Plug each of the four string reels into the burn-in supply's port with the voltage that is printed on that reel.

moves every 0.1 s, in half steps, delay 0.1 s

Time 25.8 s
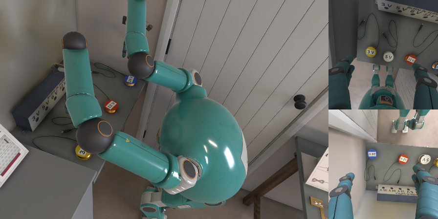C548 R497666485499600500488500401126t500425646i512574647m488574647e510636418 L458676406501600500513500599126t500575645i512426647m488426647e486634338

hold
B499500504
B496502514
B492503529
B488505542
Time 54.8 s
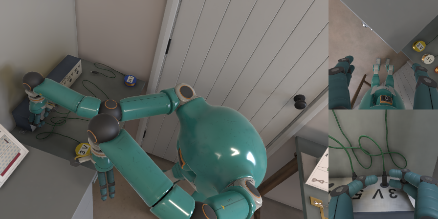C548 R417728413499600500475499403021t500480630i512519631m488518631e489675392 L492676333501600500460500592126t500575645i512426647m488426647e551634290

R536496594501512498500
R536500594501512498500
R534504593501514498500
R534506595501514498500
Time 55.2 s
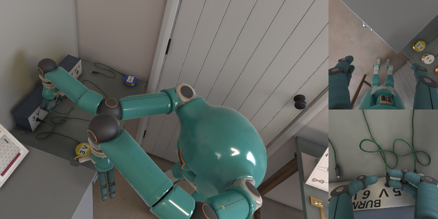C548 R425727433499600499466499406021t500480630i512519631m488518631e487675395 L492676333501600500460500592126t500575645i512426647m488426647e551634290

R534508595501512498500e486494533
R533508587502512501500e488496530
R528506574502510501500
R523506558501508498500
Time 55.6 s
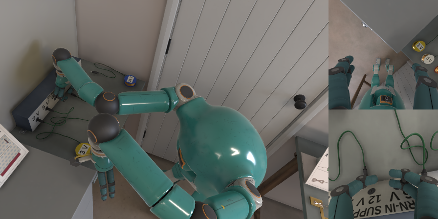C548 R432729453499600500457500410021t500480630i512519631m488518631e484674402 L492676333501600500460500592126t500575645i512426647m488426647e551634290

R515504543501506498500
R509504527
R505502516
R504500506
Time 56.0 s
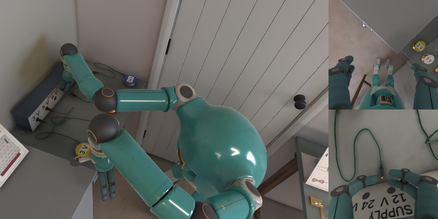C548 R435730462500600500454500411021t500480630i512519631m488518631e483675406 L492676333501600500460500592126t500575645i512426647m488426647e551634290

R501500503
R500500500
hold
hold
R498516499t500501499i500499499m500499499
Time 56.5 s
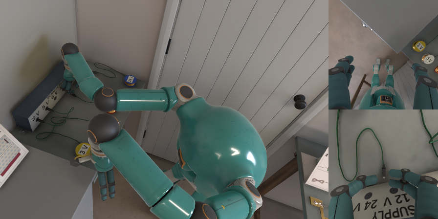C548 R435730462500600500454500411021t500480630i512519631m488518631e483675406 L492676333501600500460500592126t500575645i512426647m488426647e551634290

R497534496t500504498i500497499m500497499
R497546496t500501499i500499499m500499499
R498546499499502502500t500504498i500497499m500497499
R498538499t500498501i500501501m500501501
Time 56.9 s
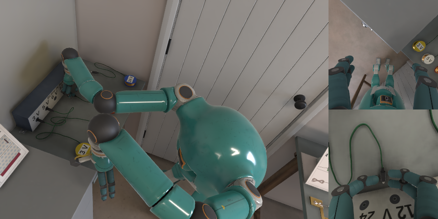C548 R435738462500600500454500411017t500483628i512517630m488517630e483680405 L492676333501600500460500592126t500575645i512426647m488426647e551634290

R500528500500500500500t500501500i500498500m500499500
R500518500t500503499i500497499m500497499
R500510500t500500501i500499501m500500501
R500504500m500501501
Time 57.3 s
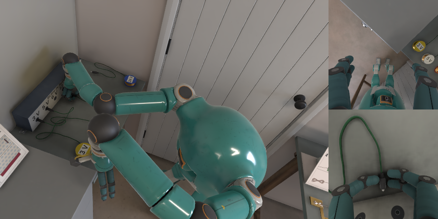C548 R435743462500600500454500411014t500484628i512515630m488515630e483682405 L492676333501600500460500592126t500575645i512426647m488426647e551634290

R500502500
Rt500503501i500497501m500497501
Rt500504501i500496501m500496501
Ri500495500
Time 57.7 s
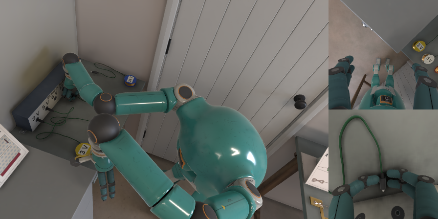C548 R435743462500600500454500411011t500485629i512513631m488514631e483682405 L492676333501600500460500592126t500575645i512426647m488426647e551634290

Rt500504500i500495500m500495500
Rt500499500i500495500m500499500
Rt500502498i500498499m500498499
Rt500507495i500495496m500494496
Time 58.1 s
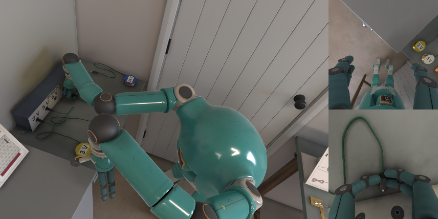C548 R435743462500600500454500411008t500486630i512510631m488512631e483682405 L492676333501600500460500592126t500575645i512426647m488426647e551634290

Rt500513491i500491494m500490494
R502502501t500515491i500489493m500488493
R502494501t500513492i500489494m500488494
R500484500
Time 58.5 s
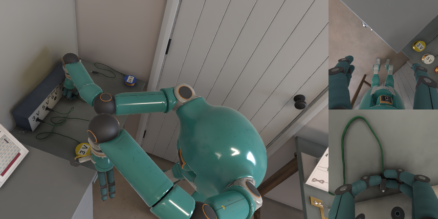C548 R435743462500600500454500411004t500489628i512509629m488511629e483682405 L492676333501600500460500592126t500575645i512426647m488426647e551634290

R500474500
R500468500t500513492
R500474500
R498484499
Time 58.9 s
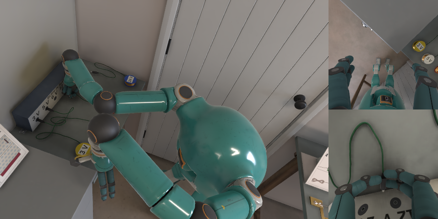C548 R435737462500600500454500411004t500489628i512509629m488511630e483679405 L492676333501600500460500592126t500575645i512426647m488426647e551634290

hold
R500496500
hold
hold
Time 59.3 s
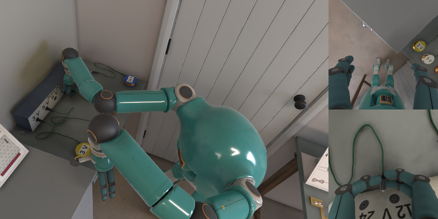C548 R435736462500600500454500411004t500489628i512509629m488511630e483678405 L492676333501600500460500592126t500575645i512426647m488426647e551634290

hold
R497498496500492500500
R494496495500484500500
R493494492500478500500
R490492493500474500500
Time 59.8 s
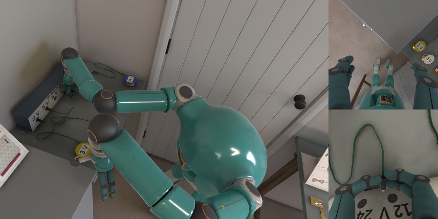C548 R434735461500600500461500408004t500489628i512509629m488511630e483678405 L492676333501600500460500592126t500575645i512426647m488426647e551634290

R489494495500474500500
R490496497500480500500
R493498501500486500500
R495500502500490500500
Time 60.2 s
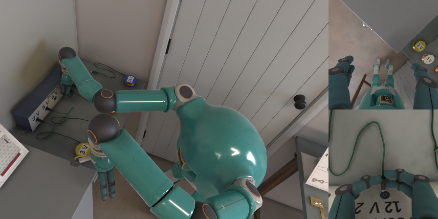C548 R432734460500600500477500403004t500489628i512509629m488511630e483677406 L492676333501600500460500592126t500575645i512426647m488426647e551634290

hold
R497500501500498500500
R497500501
hold
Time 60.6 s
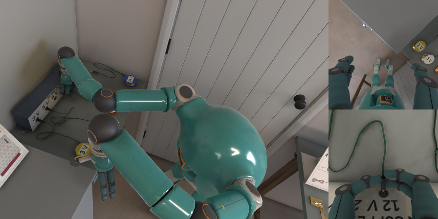C548 R431734460500600500481500402004t500489628i512509629m488511630e482678407 L492676333501600500460500592126t500575645i512426647m488426647e551634290

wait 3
R498500499
R494500499
R492500503
R492500503
